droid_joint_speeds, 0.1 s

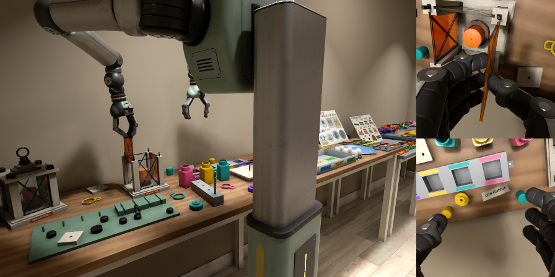R joints 113 38 -117 110 -72 13 86, 504 -197 328, 0 0 -100, 27 96 0, 84, tips 0 -51 145, 23 49 147, 0 51 147, -23 49 147. L joints 99 31 -112 91 -65 12 59, 567 142 264, -1 -15 -99, 3 99 -15, 0, tips 0 9 144, 23 -5 146, 0 -5 146, -23 -6 146. Torso joints 921. Base. Camera -416 543 426, 74 -65 -18, -66 -75 -2

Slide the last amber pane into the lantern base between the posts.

[-0.02, 0.00, -0.01, 0.00, 0.02, -0.02, 0.00, 0.33, 0.000, 0.000, 0.000, 0.000, 0.000, 0.000, 0.000, 0.000, 0.000, 0.000, 0.000, 0.000, -0.25, -0.09, -0.17, -0.17, 0.27, -0.13, -0.08, 1.00, 0.000, 0.002, 0.009, 0.000, 0.000, 0.000, 0.000, 0.000, 0.000, 0.000, 0.000, 0.000, 0.012, 0.000, 0.000, 0.00]
